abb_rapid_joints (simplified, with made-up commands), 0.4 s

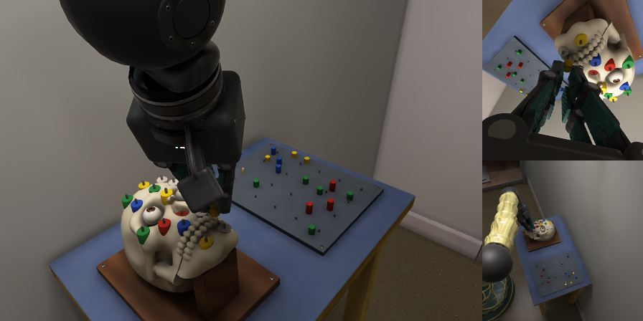R joints 141 8 68 120 -66 -78 138, 513 105 187, 32 -29 -90, 67 74 0, 10. Torso joints 460. Camera 240 244 414, 71 -46 -54, -57 -82 -5
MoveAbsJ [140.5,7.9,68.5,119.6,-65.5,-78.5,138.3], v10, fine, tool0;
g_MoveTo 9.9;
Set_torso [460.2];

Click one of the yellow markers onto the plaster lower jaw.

MoveAbsJ [140.2,5.6,69.3,118.9,-65.0,-78.0,140.0], v60, fine, tool0;
g_MoveTo 0.0;
